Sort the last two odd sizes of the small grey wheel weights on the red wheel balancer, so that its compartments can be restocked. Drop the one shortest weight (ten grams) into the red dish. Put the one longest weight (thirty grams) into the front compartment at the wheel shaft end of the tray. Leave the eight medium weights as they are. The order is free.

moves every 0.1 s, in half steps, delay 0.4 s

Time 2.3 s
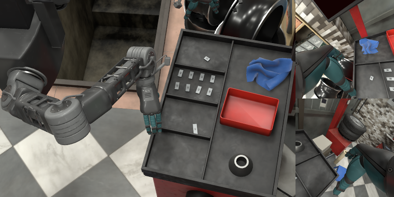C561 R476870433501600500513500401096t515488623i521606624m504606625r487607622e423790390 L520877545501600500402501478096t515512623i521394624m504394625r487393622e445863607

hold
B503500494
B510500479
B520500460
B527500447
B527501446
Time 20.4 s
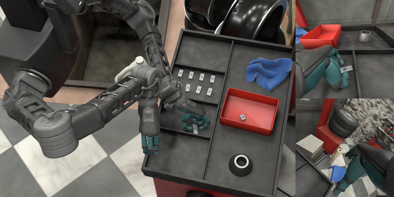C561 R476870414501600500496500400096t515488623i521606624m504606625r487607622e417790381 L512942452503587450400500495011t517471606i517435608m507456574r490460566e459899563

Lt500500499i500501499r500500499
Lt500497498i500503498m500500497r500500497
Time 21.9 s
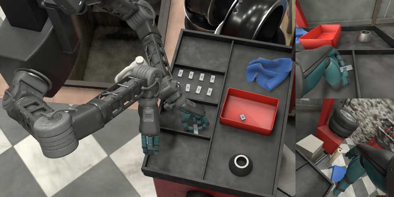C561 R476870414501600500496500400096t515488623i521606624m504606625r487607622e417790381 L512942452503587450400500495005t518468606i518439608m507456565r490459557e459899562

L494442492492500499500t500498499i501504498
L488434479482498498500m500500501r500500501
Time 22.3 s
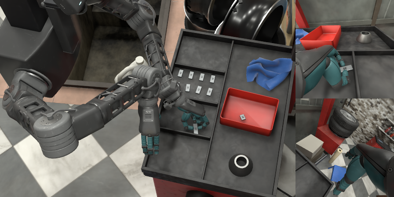C561 R476870414501600500496500400096t515488623i521606624m504606625r487607622e417790381 L512940452503587450400500495006t518468606i518439608m507455563r490457556e459899562

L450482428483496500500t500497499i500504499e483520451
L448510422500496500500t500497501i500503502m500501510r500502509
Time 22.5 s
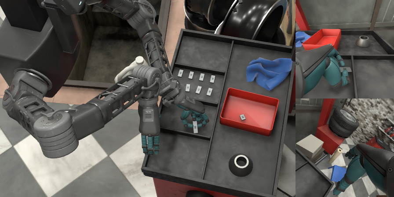C561 R476870414501600500496500400096t515488623i521606624m504606625r487607622e417790381 L511934451503585447400500495006t518468607i518439608m507455563r490457556e460899563

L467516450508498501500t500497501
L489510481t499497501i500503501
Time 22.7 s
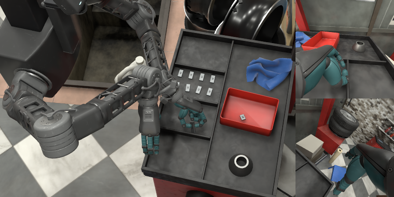C561 R476870414501600500496500400096t515488623i521606624m504606625r487607622e417790381 L508927447504579439400500494003t518467606i519443606m507455564r490457557e459899563

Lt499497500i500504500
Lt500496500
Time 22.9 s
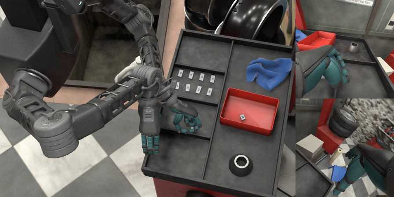C561 R476870414501600500496500400096t515488623i521606624m504606625r487607622e417790381 L503926439505576436400500492000t518465605i519445606m507455565r490458558e457901559

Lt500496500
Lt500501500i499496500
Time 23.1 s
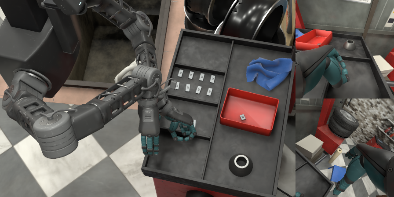C561 R476870413501600500496500400096t515488623i521606624m504606625r487607622e417790381 L500928434505579438400500492000t518463606i519446608m507456573r490460565e456903552

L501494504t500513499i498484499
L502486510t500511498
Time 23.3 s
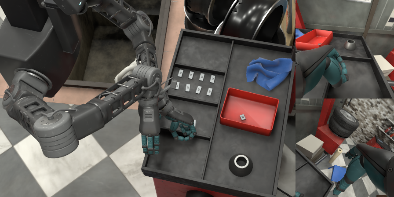C561 R476870414501600500496500400096t515488623i521606624m504606625r487607622e417790381 L501929435505579439400500492000t517462606i519448608m507456574r490460566e456903551

L507484524500502500500t500510500
L513488542503506500500
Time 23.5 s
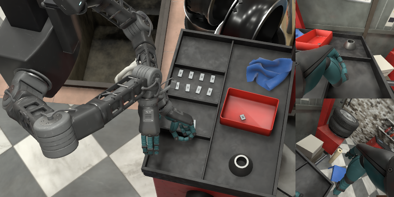C561 R476870414501600500496500400096t515488623i521606624m504606625r487607622e417790381 L500929435505579439400500492000t517460607i519448609m507456574r490460566e456903551

L519504565506512501500
L523516574507518500500e517476581
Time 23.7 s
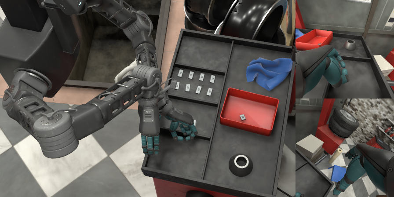C561 R476870414501600500496500400096t515488623i521606624m504606625r487607622e417790381 L500928435505579439400500492005t517467606i518438608m507456574r490460566e456903552

L522526570512520499500e519470572
L522526556519518499500
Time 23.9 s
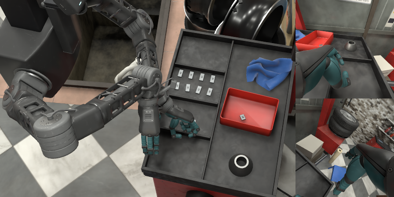C561 R476870414501600500496500400096t515488623i521606624m504606625r487607622e417790381 L501926438504579439400500493013t517472606i517433608m507456574r490460566e457902553

L519528541516512499500
L518532529510506500500
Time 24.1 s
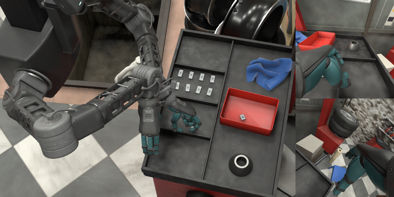C561 R476870414501600500496500400096t515488623i521606624m504606625r487607622e417790381 L503927445501580440400500498015t517474606i517432608m507456574r490460566e458901559

L512530521506504501500
L511524512
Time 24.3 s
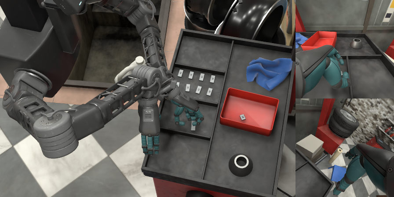C561 R476870414501600500496500400096t515488623i521606624m504606625r487607622e417790381 L505930452498583444400500504015t517474606i517432608m507456574r490460566e460898567

L507514503
L503506500
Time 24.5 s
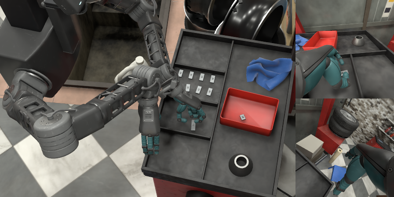C561 R476870414501600500496500400096t515488623i521606624m504606625r487607622e417790381 L507932456496586449400500508015t517474606i517432608m507456574r490460566e461896570

hold
hold
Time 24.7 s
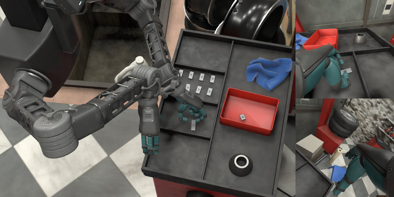C561 R476870414501600500496500400096t515488623i521606624m504606625r487607622e417790381 L508935458495587451400500509015t517474606i517432608m507456574r490460566e461895572

hold
L499502498
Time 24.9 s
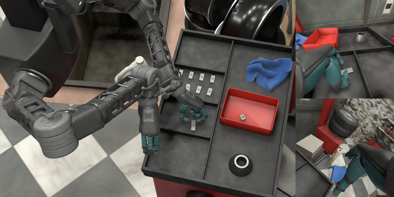C561 R476870414501600500496500400096t515488623i521606624m504606625r487607622e417790381 L509937458495587451400500509015t517474606i517432608m507456574r490460566e461895572

L500506497499498498500
L502510496
L502510496500496500500
L502510496
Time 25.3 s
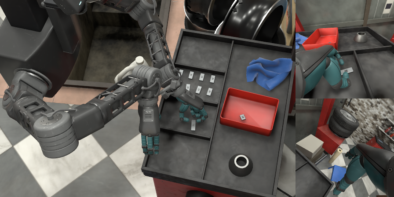C561 R476870414501600500496500400096t515488623i521606624m504606625r487607622e417790381 L509937458495587451400500509015t517474606i517432608m507456574r490460566e461896572

L502510496
L502512496
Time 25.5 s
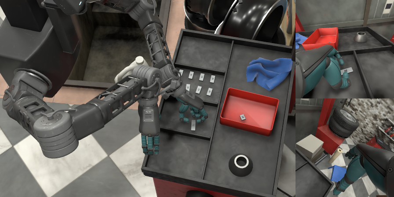C561 R476870414501600500496500400096t515488623i521606624m504606625r487607622e417790381 L509937458496587450400500509015t517474606i517432608m507456574r490460566e460896572

L503512498
L504512499
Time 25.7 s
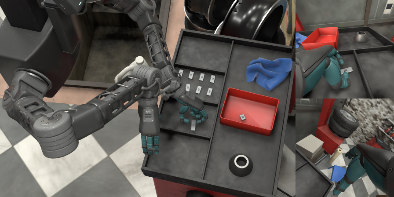C561 R476870414501600500496500400096t515488623i521606624m504606625r487607622e417790381 L509938458496587450400500508015t517474606i517432608m507456574r490460566e460896571

L504512499
L504512499
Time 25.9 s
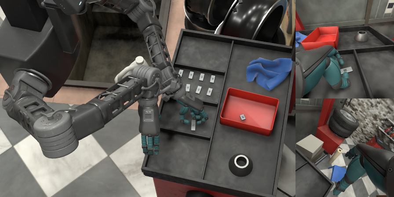C561 R476870414501600500496500400096t515488623i521606624m504606625r487607622e417790381 L509939457496587450400500507015t517474606i517432608m507456574r490460566e460897570

L504512499
L504512499
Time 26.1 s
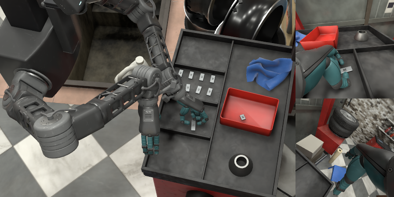C561 R476870414501600500496500400096t515488623i521606624m504606625r487607622e417790381 L510941457496587450400500507015t517474606i517432608m507456574r490460566e460897570

L498500501
hold
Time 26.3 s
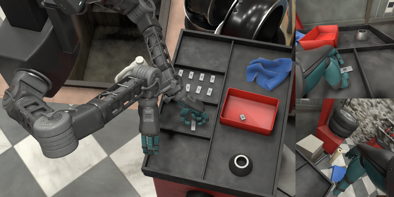C561 R476870414501600500496500400096t515488623i521606624m504606625r487607622e417790381 L510942457496587450400500507015t517474606i517432608m507456574r490460566e459897570

Li500499501
hold
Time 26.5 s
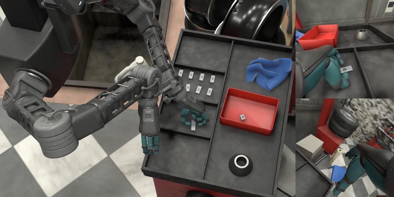C561 R476870414501600500496500400096t515488623i521606624m504606625r487607622e417790381 L510943457496587450400500507015t518474606i517432607m507456574r490460566e459898569

hold
hold
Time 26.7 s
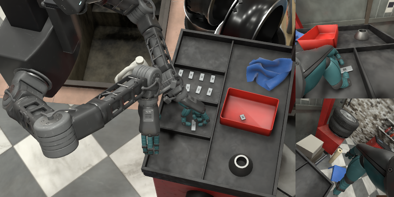C561 R476870414501600500496500400096t515488623i521606624m504606625r487607622e417790381 L511943457496587450400500507014t518474606i517433607m507456574r490460566e459898569

Lt500495500i500505500
hold
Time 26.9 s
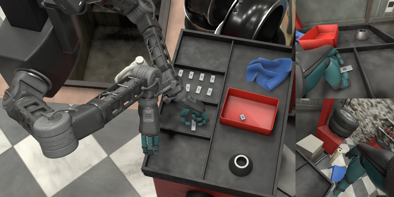C561 R476870414501600500496500400096t515488623i521606624m504606625r487607622e417790381 L510942457496587450400500507015t517474606i517432608m507456574r490460566e459898569

L500502500i500505500
Li501505500
Lt500499500i501505500
L499502498t500501500i500501500
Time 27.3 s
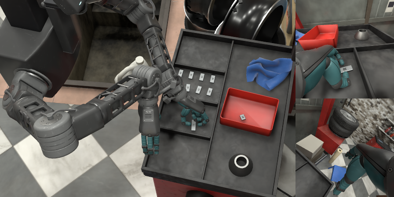C561 R476870414501600500496500400096t515488623i521606624m504606625r487607622e417790381 L510942457496587450400500507011t517472606i517435608m507456574r490460566e459898569

Lt500499499i500501499m500500499r500500499
L499502498t500496498i500503498m500500497r500500497
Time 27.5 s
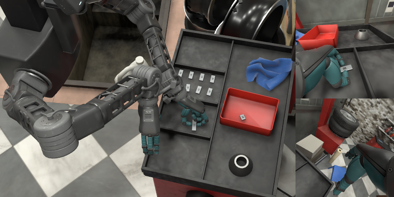C561 R476870414501600500496500400096t515488623i521606624m504606625r487607622e417790381 L510942457496587450400500507008t518469606i518437608m507456574r490460566e459898569

Lt500495497i501505497
Lt500497498i501504498m500500497r500500497
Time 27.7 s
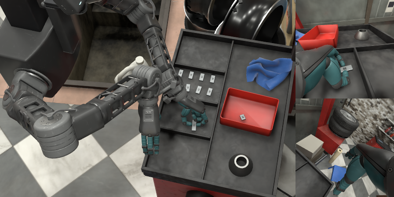C561 R476870414501600500496500400096t515488623i521606624m504606625r487607622e417790381 L510942457496587450400500507007t518470606i518440608m507456574r490460566e459898569

Lt500497498i501505498m500500497r500500497
Lm500500497
Lm500500497r500500497
